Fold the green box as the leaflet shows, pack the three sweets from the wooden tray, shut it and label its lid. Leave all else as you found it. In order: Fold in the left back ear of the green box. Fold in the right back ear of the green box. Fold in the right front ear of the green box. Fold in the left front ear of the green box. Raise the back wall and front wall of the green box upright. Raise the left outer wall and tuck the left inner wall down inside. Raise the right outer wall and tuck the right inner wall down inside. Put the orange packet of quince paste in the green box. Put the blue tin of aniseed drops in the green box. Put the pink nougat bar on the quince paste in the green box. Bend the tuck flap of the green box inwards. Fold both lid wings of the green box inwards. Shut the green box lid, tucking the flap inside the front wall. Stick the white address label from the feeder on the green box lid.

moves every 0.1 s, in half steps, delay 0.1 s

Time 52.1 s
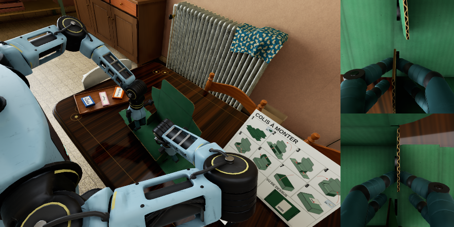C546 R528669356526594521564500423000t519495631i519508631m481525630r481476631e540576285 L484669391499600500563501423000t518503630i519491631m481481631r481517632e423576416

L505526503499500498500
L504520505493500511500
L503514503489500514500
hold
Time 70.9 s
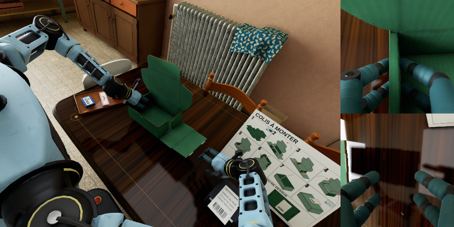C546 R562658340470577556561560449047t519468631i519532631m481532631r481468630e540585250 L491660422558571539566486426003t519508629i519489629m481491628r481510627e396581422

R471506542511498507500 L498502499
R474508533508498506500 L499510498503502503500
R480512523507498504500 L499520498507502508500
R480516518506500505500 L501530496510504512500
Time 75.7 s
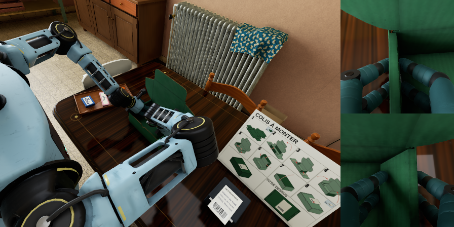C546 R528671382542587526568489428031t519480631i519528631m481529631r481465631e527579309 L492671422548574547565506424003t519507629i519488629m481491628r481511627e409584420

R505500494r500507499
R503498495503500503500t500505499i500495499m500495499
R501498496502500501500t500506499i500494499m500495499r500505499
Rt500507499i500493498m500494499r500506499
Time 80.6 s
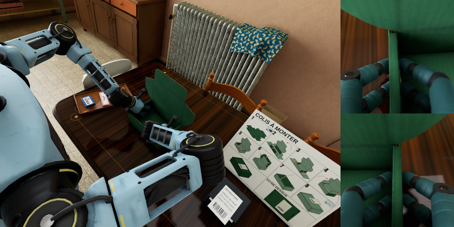C546 R530671381550572549569500428006t518490630i519512630m481512629r481488627e532585302 L492671422549574547565506424003t518507629i519488629m481491628r481511627e409585421

Rt500507498i500492497m500494498r500500501
R498520494t500508497
Ri500493497
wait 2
R498518494t500504499i500496499m500497499 Lt500489495i500516493m500515492r500488494
Rt500499500i500499500m500499500 Lt500499500i500499500m500499500r500499500
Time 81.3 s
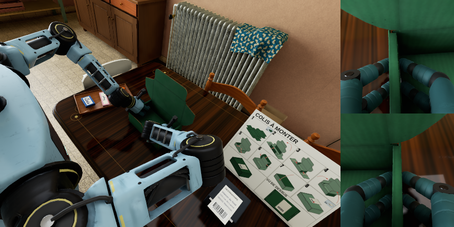C546 R530671381550572548569501428006t518490631i519512630m481512629r481488628e532585302 L492671422548574547565506424004t518508629i519488629m481491628r481511627e409585421

R498516494t500498500i500502500m500502500r500498500 L498500499t500502500i500498500m500498500r500502500
R498508494509500489500t500496500i500504500m500504500r500495500 L498492499499502502500t500504500i500497500m500497500r500504500
R495474491499500498500t500491500i500507500m500508501r500493501 L493456496492500509500t500514501i500490501m500489501r500512502
R492434486488502510500t500491500m500508502r500495502 L488416493486500517500t500528501i500474501m500475502r500528503
R489396484480502518500i500505501m500504502r500496502 L481386493478496523500t500534501i500467502m500467502r500536503
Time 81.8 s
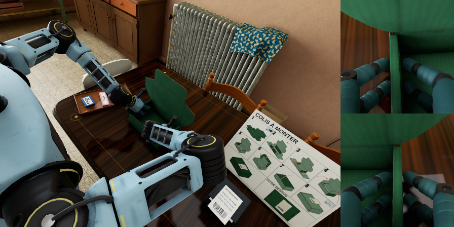C546 R530670381549573547569501428018t518483631i519517630m481518629r481483629e532584301 L491668422547576545564506424022t519518631i519480630m481483629r481519629e408583421

R487378483477504528500t501498500 L472382496472492525500i500476501m500474501r500525502
R490390480479510533500r500498501e511424467 L459410510469480522500r500512500
R495412476484520538500e511444466 L448446530470470517500m500493500
R503438474490528538500e511462466 L441480547470462513500
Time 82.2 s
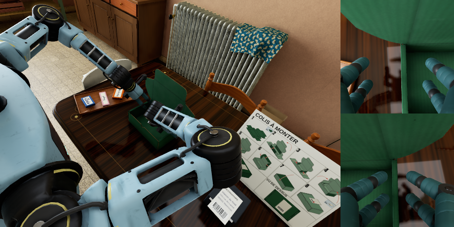C546 R528653378540584537566501425025t519479631i519520631m481520631r481480630e535572297 L486652422535587536568503427078t519547631i519453631m481454631r481547631e402572421

R507458473496534535500m500501500e511482467 L435500557472458512500
R510470470499538534500 L434510559474456510500
R512476469501540531500 L433512562474454510500
R514480469501540531500 L433514562474454510500
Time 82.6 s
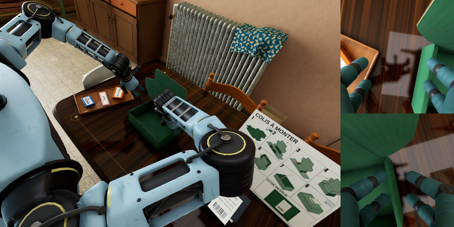C546 R529646373529592528550510414025t519479631i519520631m481521631r481479631e536568291 L476652431522593528583497444079t519548631i519452631m481452631r481548631e394570422

R516480468501540531500 L433514562474454512500
R516482468501542531500 L433516562476454509500
R513482467500542529500 L433516562476454509500
R513482467500540529500 L431516562476454509500
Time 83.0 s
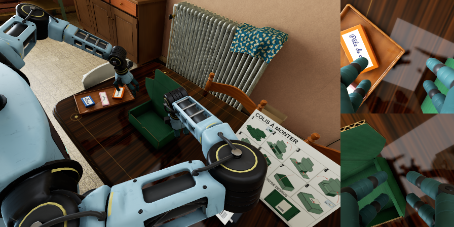C546 R532643369518596523527518405025t519479631i519520631m481521631r481479631e539568285 L465655441511598518594496467079t519548631i519452631m481452631r481548631e389572422

R514480469500540529500 L431514562476456511500
R516482468501540531500 L431514562476456511500
R516482468501540531500 L436512560476458509500
R516482468501540531500 L454510543483468507500
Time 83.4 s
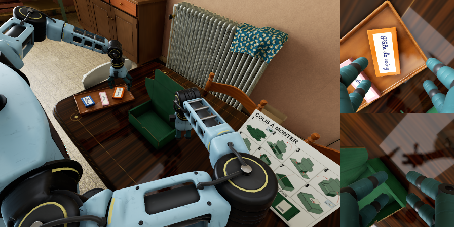C546 R533641364509597521506520402025t519479631i519520631m481521631r481479631e540569279 L455657449504600508599497488079t519548631i519452631m481452631r481548631e385575422

R516482468500540529500
R515482466500540529500
R515482466500540529500
R515482466503540530500 L498498499500500500500
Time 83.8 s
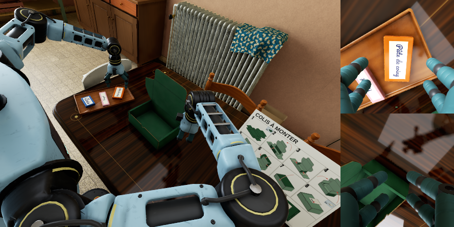C546 R536638359496598520478519404025t519479631i519520631m481521631r481479631e541570273 L450659455500600500600500502079t519548631i519452631m481452631r481548631e385576422

R515482466501542531500
R515484466501542531500e501504460
R515482466500540529500e499502463
R513482467500540529500e499502463 Le508494500
